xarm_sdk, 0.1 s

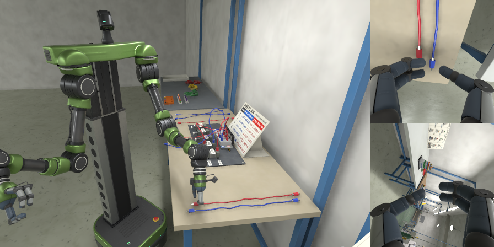R 403 -612 282, 97 18 -16, 8 42 91, 24, tips 0 -21 130, 12 20 130, -12 20 131. L 678 -51 69, -5 -1 -100, 72 -70 -3, 23, tips 0 21 129, 12 -20 131, -12 -20 131. Base. Camera 1108 -686 804, -57 72 -40, 78 62 0
right.set_servo_cartesian([402.9, -611.6, 281.6, 100.3, 22.9, 104.5])
right.set_gripper_position(161)
right.move_thumb(0.0, -21.2, 129.6)
right.move_index(11.5, 19.8, 130.5)
right.move_middle(-11.5, 19.9, 130.7)
left.set_servo_cartesian([678.2, -51.0, 69.1, -178.2, 2.2, 45.9])
left.set_gripper_position(158)
left.move_thumb(0.0, 20.6, 129.3)
left.move_index(11.5, -19.8, 130.8)
left.move_middle(-11.5, -20.1, 130.6)
base.move(0.0, 0.0, 0.0)

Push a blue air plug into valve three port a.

right.set_servo_cartesian([403.3, -611.9, 281.3, 100.2, 23.0, 104.5])
right.set_gripper_position(163)
right.move_thumb(0.0, -21.5, 129.1)
right.move_index(11.5, 19.9, 130.4)
right.move_middle(-11.5, 20.3, 130.4)
left.set_servo_cartesian([678.4, -50.9, 62.1, -178.2, 2.2, 45.9])
left.set_gripper_position(120)
left.move_thumb(0.0, 18.1, 128.8)
left.move_index(11.5, -16.8, 130.3)
left.move_middle(-11.5, -18.1, 130.5)
base.move(0.1, 0.0, 0.0)
